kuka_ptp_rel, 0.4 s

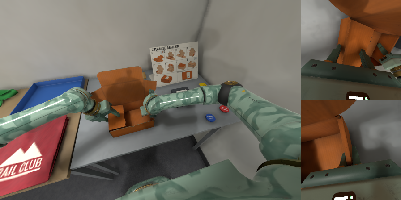R joints 74 31 -95 108 67 -92 111, 487 -109 27, 42 -1 -91, 2 -100 1, 9. L joints 74 41 -81 108 95 -78 90, 471 98 87, 13 -36 -92, 2 -93 36, 58. Torso joints 317. Base. Head -16 49. Camera 148 -21 550, 63 -18 -76, -27 -96 0

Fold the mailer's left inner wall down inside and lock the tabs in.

R: PTP_REL {A1 0.00, A2 0.01, A3 0.02, A4 -0.05, A5 0.01, A6 0.05, A7 -0.07}
R: GRIP(7.0)
L: PTP_REL {A1 2.14, A2 -6.09, A3 -7.23, A4 2.31, A5 -13.75, A6 -11.15, A7 16.86}
L: GRIP(44.4)
